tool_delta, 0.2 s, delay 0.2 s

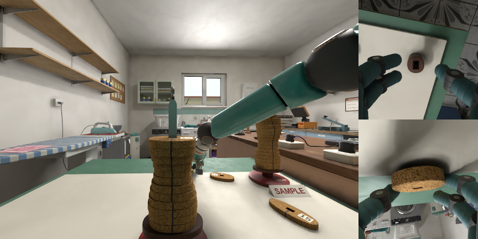R 30 211 556, -27 72 64, -95 -11 -28, 44, tips 0 -31 145, 12 35 147, -12 26 145. L -413 163 126, 1 100 -1, -99 1 -17, 40, tips 0 29 146, 12 -28 146, -12 -28 146. Base. Head -1 0. Camera 234, 0 0 100, 100 0 0

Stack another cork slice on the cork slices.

R488502486500500500484t500507499i500489498m500499500 L500500500500500500501t500500500i500499500m500499500 B500500500 E500500
